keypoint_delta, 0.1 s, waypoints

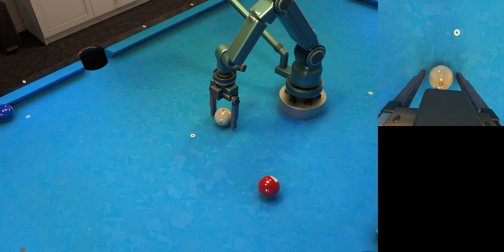R 47 793 879, -4 100 -3, -65 0 76, 80. Camera 815, -5 68 73, 100 8 0

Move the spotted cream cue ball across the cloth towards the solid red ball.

R500499500482501521518501479
